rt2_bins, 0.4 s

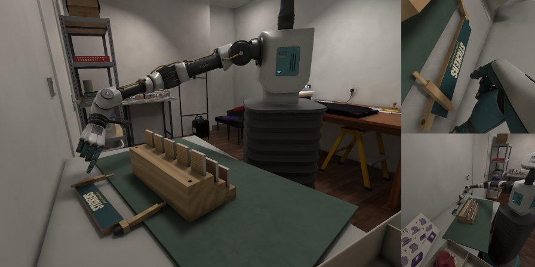R 384 -718 91, 32 -38 -87, 78 62 2, 71, tips 15 -12 123, 15 104 124, 6 43 75, -10 40 66, -22 39 59. Base. Camera 985 -224 387, -95 -15 -29, -14 99 -4

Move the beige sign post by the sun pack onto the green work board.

0 128 128 123 128 128 128 148 128 146 129 127 110 129 128 128 128 128 128 128 128 128 128 128 128 128
